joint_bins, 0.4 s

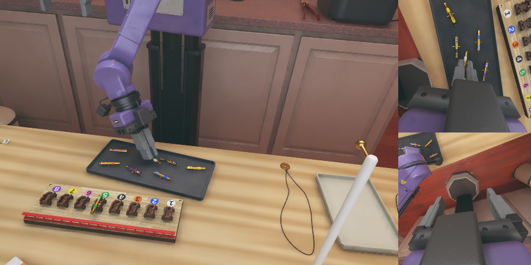R joints 152 27 50 110 114 89 -150, 413 -97 325, 0 0 -100, 0 -100 0, 94. L joints 121 -15 20 91 -43 -55 154, 515 135 30, 17 44 -88, 93 -36 0, 7. Torso joints 705. Camera 1036 370 502, -80 -17 -58, -25 97 6

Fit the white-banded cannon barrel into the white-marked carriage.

128 128 128 127 128 128 128 255 146 149 130 144 95 145 85 0 128
